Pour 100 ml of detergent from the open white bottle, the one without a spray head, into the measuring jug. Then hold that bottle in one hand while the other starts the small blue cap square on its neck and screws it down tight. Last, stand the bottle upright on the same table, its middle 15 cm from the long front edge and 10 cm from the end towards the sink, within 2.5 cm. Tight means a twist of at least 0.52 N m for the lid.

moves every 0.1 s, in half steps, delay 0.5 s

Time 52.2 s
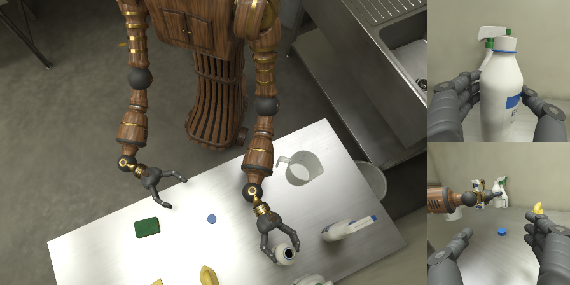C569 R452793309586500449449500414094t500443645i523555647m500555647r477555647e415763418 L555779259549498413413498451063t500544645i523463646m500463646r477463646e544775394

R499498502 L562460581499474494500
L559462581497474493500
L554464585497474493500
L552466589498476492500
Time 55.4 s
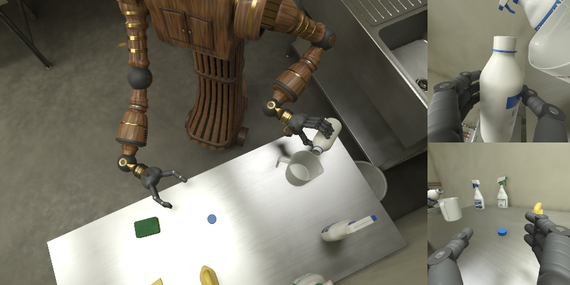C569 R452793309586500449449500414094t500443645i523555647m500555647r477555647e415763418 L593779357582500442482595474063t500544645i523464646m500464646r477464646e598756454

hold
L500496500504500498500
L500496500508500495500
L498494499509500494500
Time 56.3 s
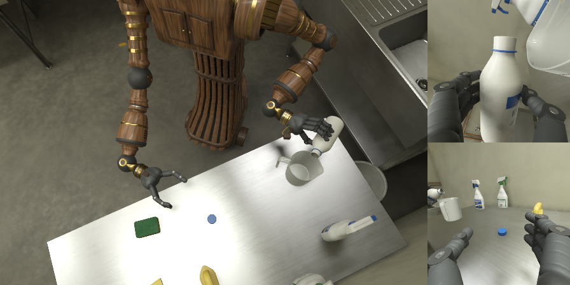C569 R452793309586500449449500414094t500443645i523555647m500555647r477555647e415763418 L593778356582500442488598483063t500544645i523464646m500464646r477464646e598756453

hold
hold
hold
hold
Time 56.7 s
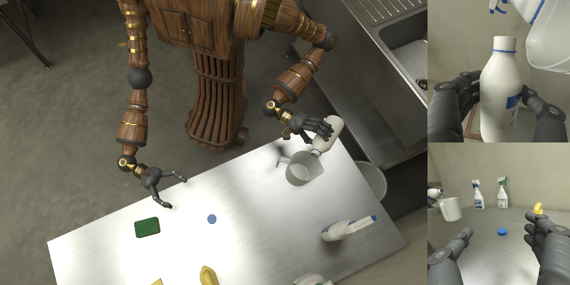C569 R452793309586500449449500414094t500443645i523555647m500555647r477555647e415763418 L592777356582500442490598486063t500544645i523464646m500464646r477464646e599756453

L499498502
hold
hold
hold
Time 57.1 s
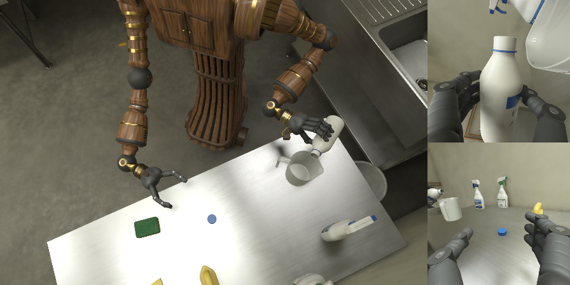C569 R452793309586500449449500414094t500443645i523555647m500555647r477555647e415763418 L592777356582500442490598486063t500544645i523464646m500464646r477464646e598756453

hold
L499496502504500498500
L500494500508500495500
L498492499508500495500
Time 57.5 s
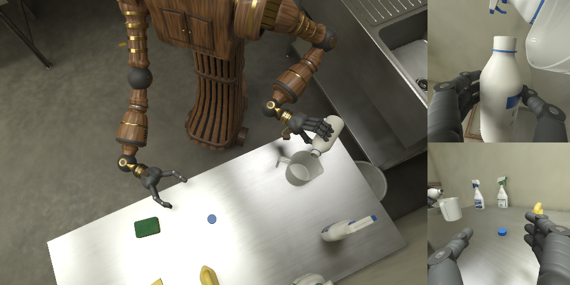C569 R452793309586500449449500414094t500443645i523555647m500555647r477555647e415763418 L592777356582500442490598486063t500544645i523464646m500464646r477464646e598756453

L498492499506500494500
L499494502505500496500
L499498502
hold
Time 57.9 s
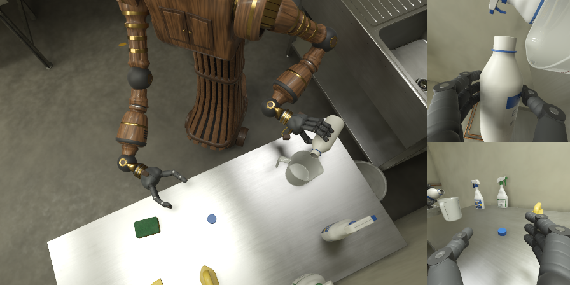C569 R452793309586500449449500414094t500443645i523555647m500555647r477555647e415763418 L592777356582500442491599488063t500544645i523464646m500464646r477464646e599755453

hold
hold
hold
L500496500502500497500
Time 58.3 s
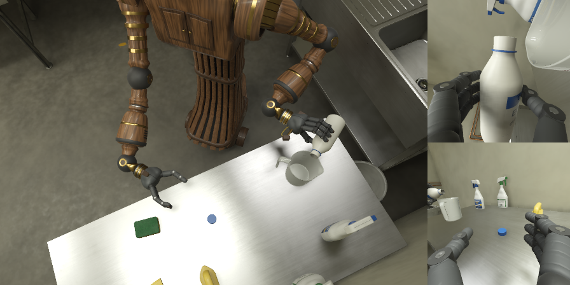C569 R452793309586500449449500414094t500443645i523555647m500555647r477555647e415763418 L592776356582500442494599492063t500544645i523464646m500464646r477464646e599755453

L498494499506500494500
L498492499509500494500
L498492499508500495500
hold
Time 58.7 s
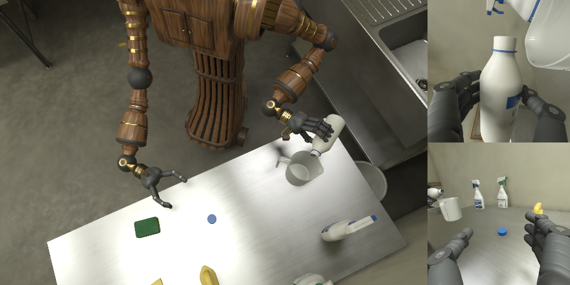C569 R452793309586500449449500414094t500443645i523555647m500555647r477555647e415763418 L592776356582500442494599492063t500544645i523464646m500464646r477464646e599755453

L499498502501500498500
hold
hold
hold
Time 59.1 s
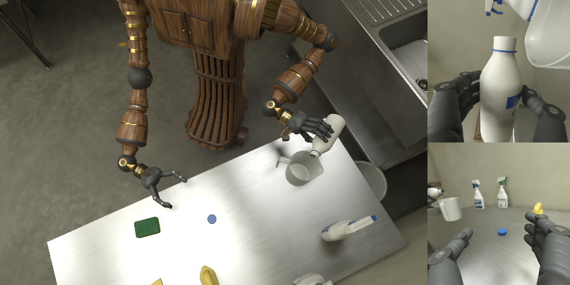C569 R452793309586500449449500414094t500443645i523555647m500555647r477555647e415763418 L592775356582500442497600496063t500544645i523464646m500464646r477464646e600755452

hold
L500496500
L500496500501500498500
L499496502504500498500
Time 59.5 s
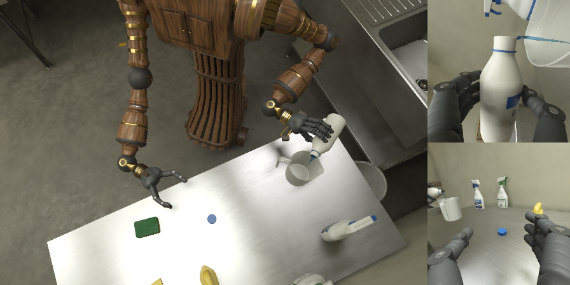C569 R452793309586500449449500414094t500443645i523555647m500555647r477555647e415763418 L592775356582500442498600497063t500544645i523464646m500464646r477464646e599755452

hold
hold
L500498500
hold
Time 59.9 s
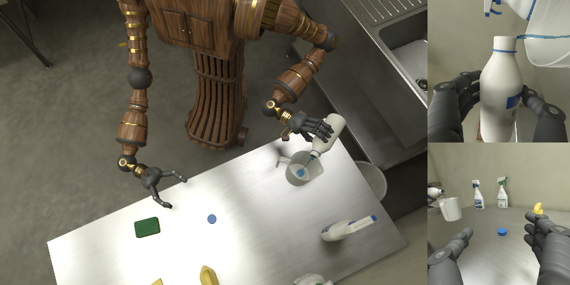C569 R452793309586500449449500414094t500443645i523555647m500555647r477555647e415763418 L592775356582500442498600497063t500544645i523464646m500464646r477464646e600755452

hold
hold
hold
hold
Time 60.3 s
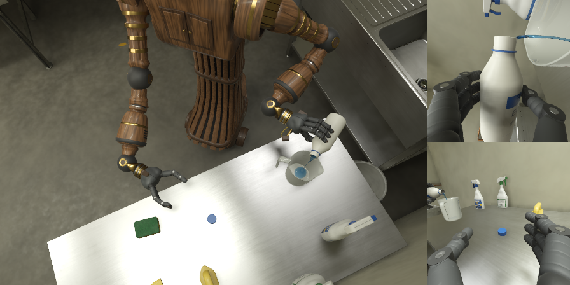C569 R452793309586500449449500414094t500443645i523555647m500555647r477555647e415763418 L592775356582500442499600499063t500544645i523464646m500464646r477464646e600755452

L499498502501500498500
hold
L500498500
hold
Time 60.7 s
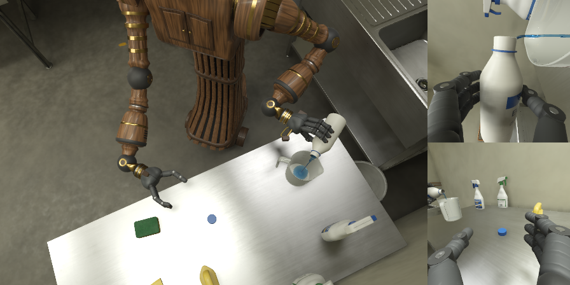C569 R452793309586500449449500414094t500443645i523555647m500555647r477555647e415763418 L592775356582500442499600499063t500544645i523464646m500464646r477464646e600755451

hold
hold
hold
hold
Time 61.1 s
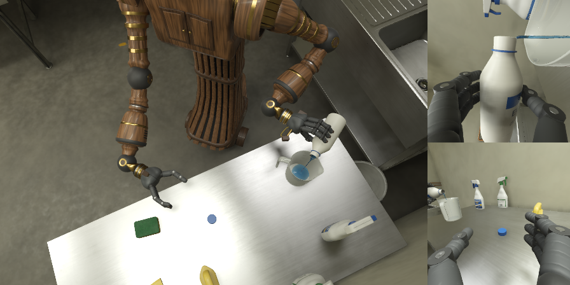C569 R452793309586500449449500414094t500443645i523555647m500555647r477555647e415763418 L592775356582500442499600499063t500544645i523464646m500464646r477464646e600755452

L499496502501500498500
L499496502504500498500
hold
L498496499501500498500
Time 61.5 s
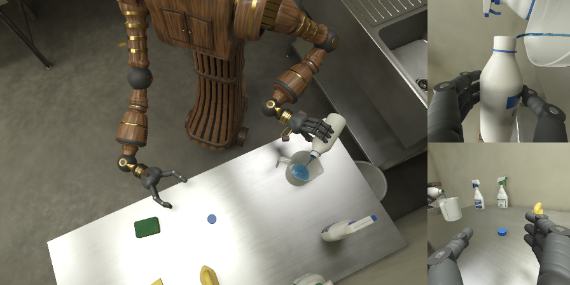C569 R452793309586500449449500414094t500443645i523555647m500555647r477555647e415763418 L592775355582500442499600499063t500544645i523464646m500464646r477464646e600755452

L498496499501500498500
L500498500
hold
hold
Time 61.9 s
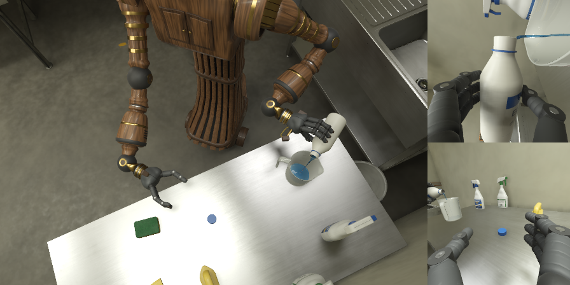C569 R452793309586500449449500414094t500443645i523555647m500555647r477555647e415763418 L592774356582500442500600501063t500544645i523464646m500464646r477464646e600755451

hold
hold
L499498502
hold
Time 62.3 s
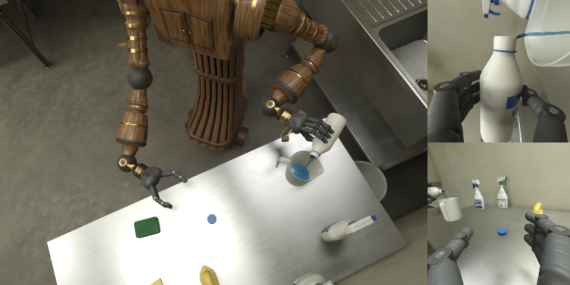C569 R452793309586500449449500414094t500443645i523555647m500555647r477555647e415763418 L592774355582500442501600501063t500544645i523464646m500464646r477464646e600755451

hold
hold
hold
hold
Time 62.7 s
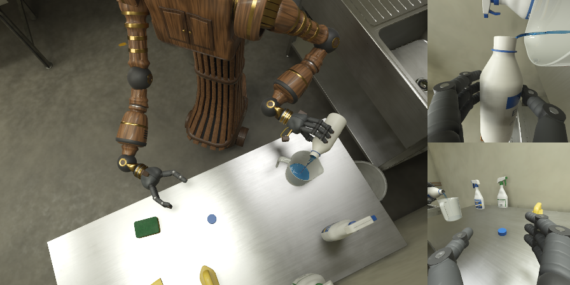C569 R452793309586500449449500414094t500443645i523555647m500555647r477555647e415763418 L592774355582500442501600501063t500544645i523464646m500464646r477464646e600755451

hold
hold
L502506504490500508500
L503512507479500515500
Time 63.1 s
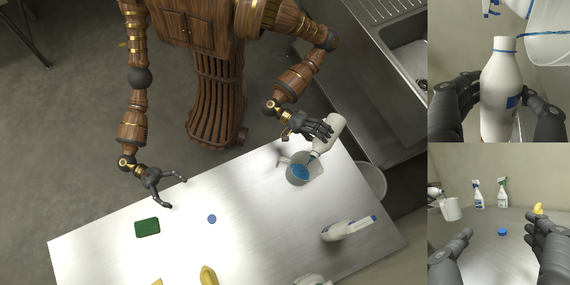C569 R452793309586500449449500414094t500443645i523555647m500555647r477555647e415763418 L592774355582500442501600501063t500544645i523464646m500464646r477464646e600755451

L503514507476500515500
L503512507477500516500
L504510505477500516500
L504510505477500516500
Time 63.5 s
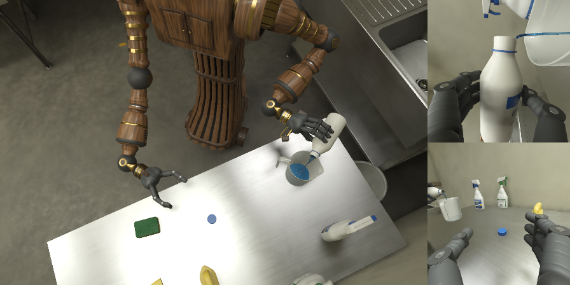C569 R452793309586500449449500414094t500443645i523555647m500555647r477555647e415763418 L592775356582500442498600498063t500544645i523464646m500464646r477464646e600755452

L503512507476500518500
L505510508477500516500
L503506507487500508500
hold
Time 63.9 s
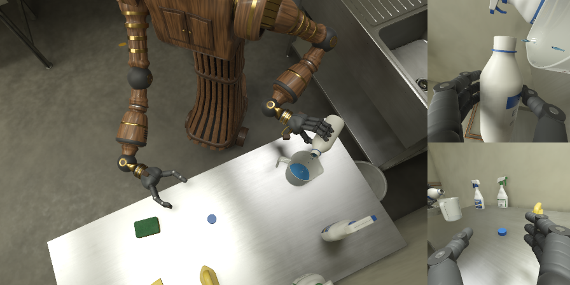C569 R452793309586500449449500414094t500443645i523555647m500555647r477555647e415763418 L593778357582500442487598482063t500544645i523464646m500464646r477464646e598756454

hold
hold
hold
hold
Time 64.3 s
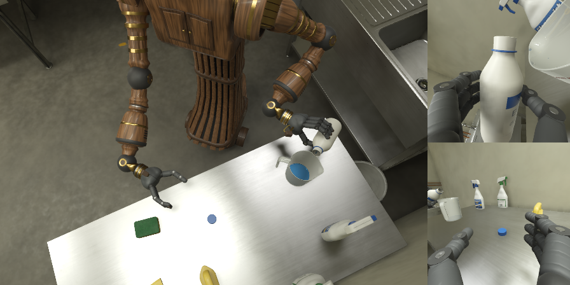C569 R452793309586500449449500414094t500443645i523555647m500555647r477555647e415763418 L594780358582500442476591466063t500544645i523464646m500464646r477464646e598756456

hold
hold
hold
hold
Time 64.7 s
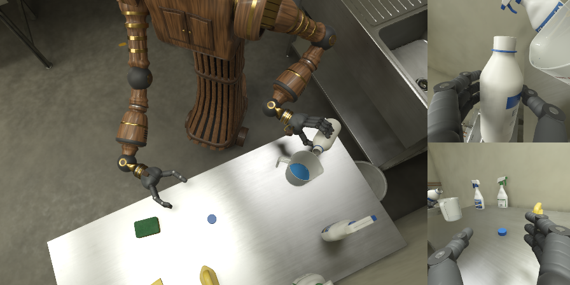C569 R452793309586500449449500414094t500443645i523555647m500555647r477555647e415763418 L594780358582500442476591465063t500544645i523464646m500464646r477464646e598756456

L498492496510500492500
L494486494521500485500
L494484494525500483500
L496486495525500480500
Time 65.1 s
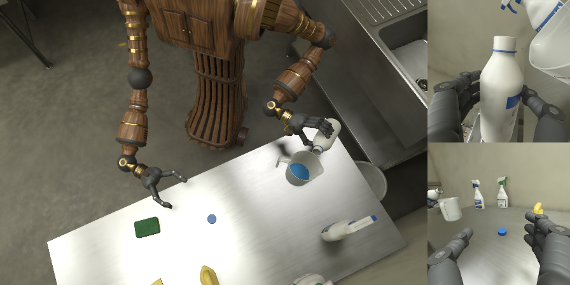C569 R452793309586500449449500414094t500443645i523555647m500555647r477555647e415763418 L594780358582500442476591466063t500544645i523464646m500464646r477464646e598756456

L496486495525500480500
L497484498525500483500
L496482495525500483500
L496482495523500484500
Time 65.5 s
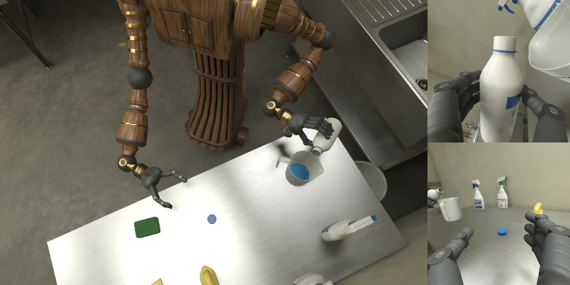C569 R452793309586500449449500414094t500443645i523555647m500555647r477555647e415763418 L593779357582500442482595475063t500544645i523464646m500464646r477464646e598756454

L497488498514500490500
hold
L499498502501500498500
hold
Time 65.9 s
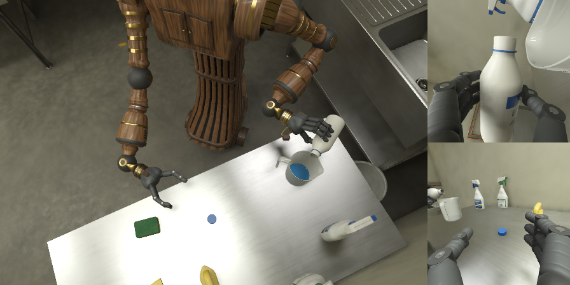C569 R452793309586500449449500414094t500443645i523555647m500555647r477555647e415763418 L592775356582500442497600496063t500544645i523464646m500464646r477464646e599755452

hold
hold
hold
hold
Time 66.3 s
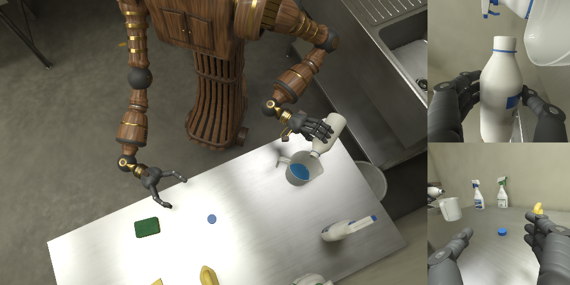C569 R452793309586500449449500414094t500443645i523555647m500555647r477555647e415763418 L592774355582500442502600502063t500544645i523464646m500464646r477464646e600755451

hold
L500498500
hold
hold
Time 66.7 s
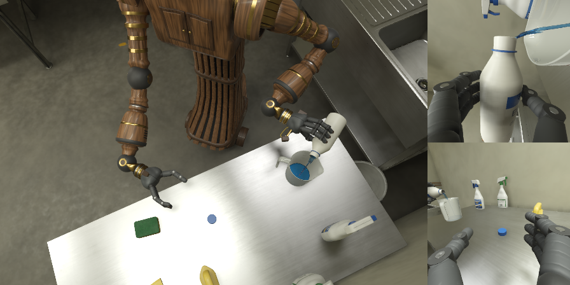C569 R452793309586500449449500414094t500443645i523555647m500555647r477555647e415763418 L592774355582500442502600502063t500544645i523464646m500464646r477464646e600755451

hold
hold
hold
hold
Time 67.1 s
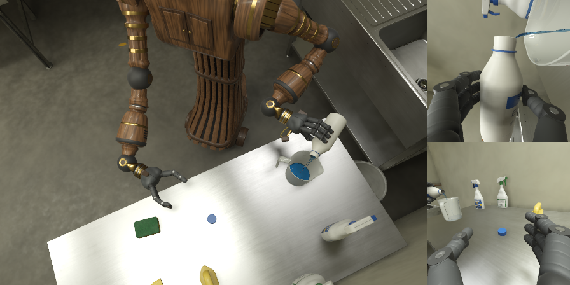C569 R452793309586500449449500414094t500443645i523555647m500555647r477555647e415763418 L592774355582500442502600502063t500544645i523464646m500464646r477464646e600755451

hold
hold
hold
hold
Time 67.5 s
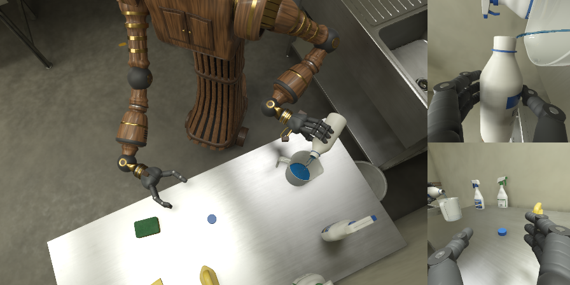C569 R452793309586500449449500414094t500443645i523555647m500555647r477555647e415763418 L592774355582500442502600502063t500544645i523464646m500464646r477464646e600755451

hold
hold
hold
hold
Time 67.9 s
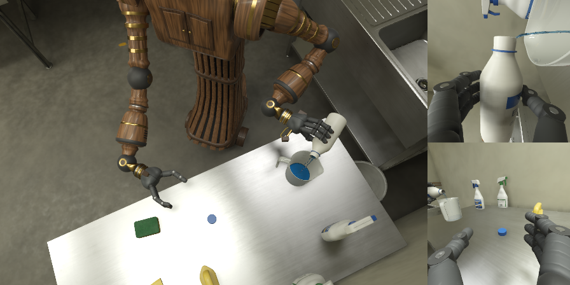C569 R452793309586500449449500414094t500443645i523555647m500555647r477555647e415763418 L592774355582500442502600502063t500544645i523464646m500464646r477464646e600755451

hold
hold
hold
hold
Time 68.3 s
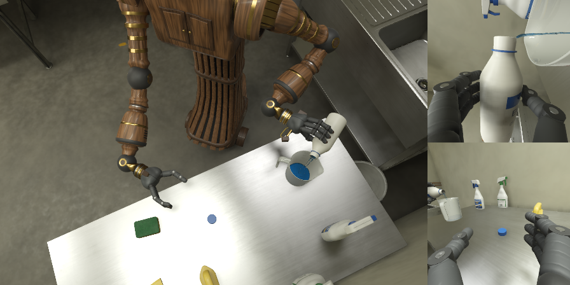C569 R452793309586500449449500414094t500443645i523555647m500555647r477555647e415763418 L592774355582500442502600502063t500544645i523464646m500464646r477464646e600755451

hold
L501500503499500502500
L502506504490500508500
L504512505480500513500
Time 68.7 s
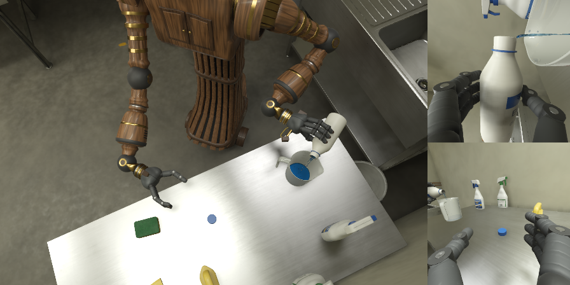C569 R452793309586500449449500414094t500443645i523555647m500555647r477555647e415763418 L592774355582500442502600502063t500544645i523464646m500464646r477464646e600755451

L503514507476500515500
L503512507476500518500
L503512507476500518500
L503512507477500516500
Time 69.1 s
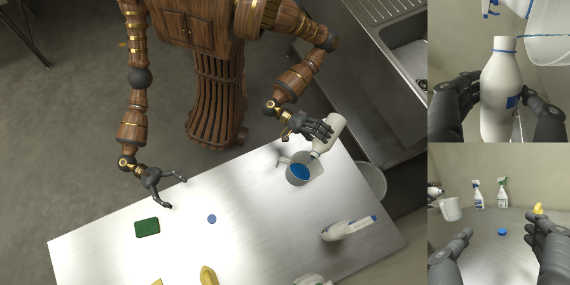C569 R452793309586500449449500414094t500443645i523555647m500555647r477555647e415763418 L592774355582500442501600501063t500544645i523464646m500464646r477464646e600755451

L503512507477500516500
L503510507479500515500
L502504504487500508500
L501500503
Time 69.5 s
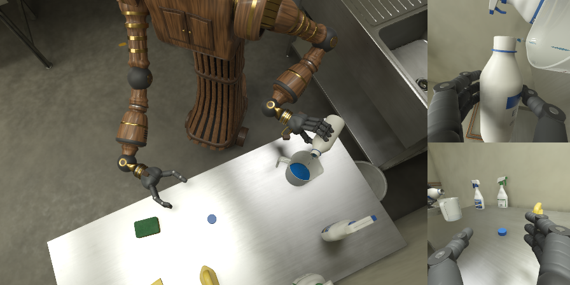C569 R452793309586500449449500414094t500443645i523555647m500555647r477555647e415763418 L593777356582500442488598483063t500544645i523464646m500464646r477464646e598756454

L500498500500500500500
L500498500
hold
hold
